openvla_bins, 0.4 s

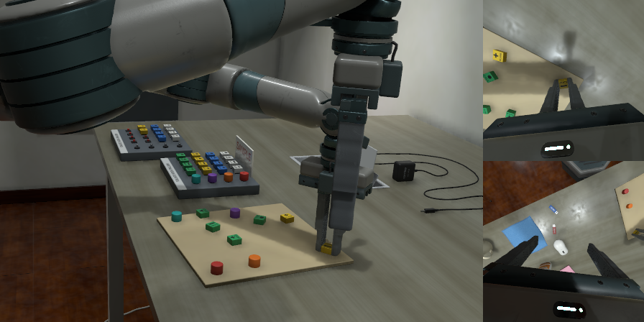R 120 40 717, -5 95 31, 21 -29 93, 128. L 168 164 1191, -5 95 31, 86 20 -47, 21. Base. Camera 534, 5 -95 -31

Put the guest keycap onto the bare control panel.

128 128 128 128 128 128 255 128 115 126 128 128 128 0 128 128 128
